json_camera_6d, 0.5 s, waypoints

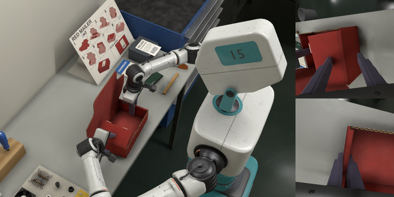R -70 57 1812, -7 62 78, -40 70 -59, 9. L -160 186 1628, 21 4 98, -34 94 3, 61. Base. Camera 1477, 6 -63 -78
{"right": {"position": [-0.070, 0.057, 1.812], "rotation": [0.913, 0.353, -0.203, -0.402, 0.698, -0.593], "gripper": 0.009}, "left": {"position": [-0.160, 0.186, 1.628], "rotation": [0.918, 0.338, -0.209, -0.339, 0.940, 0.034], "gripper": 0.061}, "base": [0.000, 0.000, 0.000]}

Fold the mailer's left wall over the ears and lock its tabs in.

{"right": {"position": [-0.073, 0.062, 1.808], "rotation": [0.915, 0.349, -0.204, -0.398, 0.699, -0.594], "gripper": 0.000}, "left": {"position": [-0.151, 0.176, 1.650], "rotation": [0.917, 0.339, -0.210, -0.387, 0.885, -0.259], "gripper": 0.058}, "base": [0.000, 0.000, 0.000]}
